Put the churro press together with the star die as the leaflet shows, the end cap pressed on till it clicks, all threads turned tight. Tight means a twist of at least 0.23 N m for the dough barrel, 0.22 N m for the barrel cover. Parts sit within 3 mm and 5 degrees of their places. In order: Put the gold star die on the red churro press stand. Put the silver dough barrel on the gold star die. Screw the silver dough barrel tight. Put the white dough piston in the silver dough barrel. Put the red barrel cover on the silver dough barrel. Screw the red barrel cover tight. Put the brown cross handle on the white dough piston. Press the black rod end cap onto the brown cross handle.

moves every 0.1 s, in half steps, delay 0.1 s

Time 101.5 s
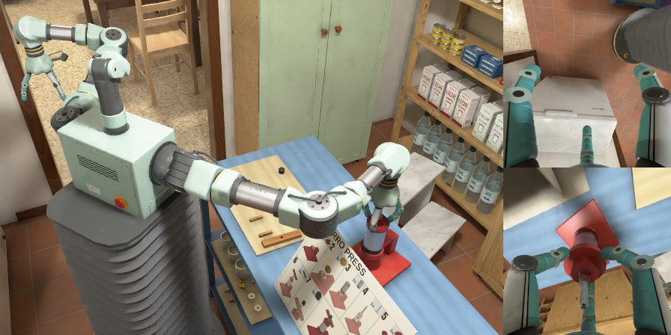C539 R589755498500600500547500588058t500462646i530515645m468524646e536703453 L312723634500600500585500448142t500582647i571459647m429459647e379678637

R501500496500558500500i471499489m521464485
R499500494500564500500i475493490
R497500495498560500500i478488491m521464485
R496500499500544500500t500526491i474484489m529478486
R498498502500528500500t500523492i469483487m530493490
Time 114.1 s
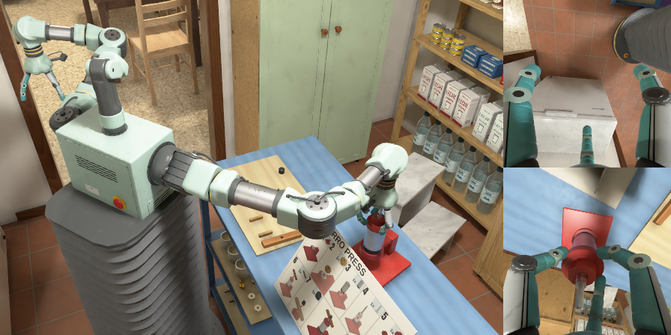C539 R588756498499600499475500597053t500459646i527508644m488533642e536703453 L311723634500600500585500448142t500582647i571459647m429459647e379679637

R509502492502564500500i487504497
R505502493502550500500t500520495i480503495m506477496
R504502491500532500500t500522494i477500492m509475494
Ri477499492
Rt500520495i477500493m505474496
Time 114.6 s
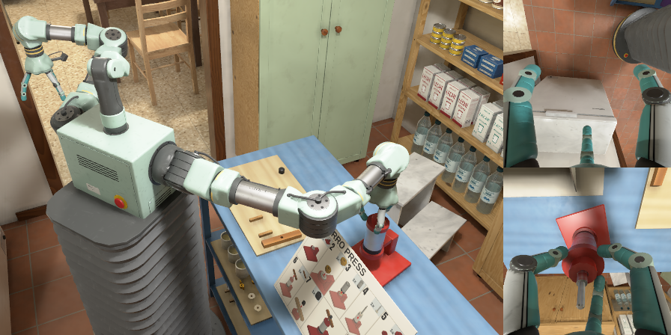C539 R589755499500600500515500599056t500460646i531507644m486533642e536703453 L311723634500600500586500448142t500582647i571459647m429459647e379678637

Rt500518495i479502494m502475498
Rt500517496i480503495m501476499
R507504492t500516496i481504495m500476499
Rm499477499
Rt500515496i481504495m499477500
Rt500508499i492499498m502493500
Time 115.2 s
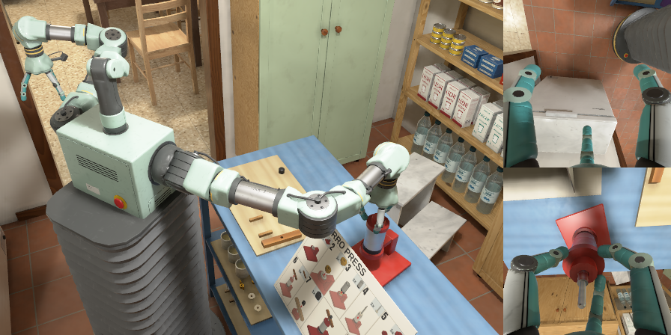C539 R589755499500600501517499598055t500460646i531508644m487533641e536703453 L311723634500600500585500448142t500582647i571459647m429459647e379678637

Rt500501500i501497500m500501500
Rt500499500i503497500m498501500
Rt500498500i503498500m496502501
Rt500497500i504498500m495503501
Rt500493500i510503501m483503504
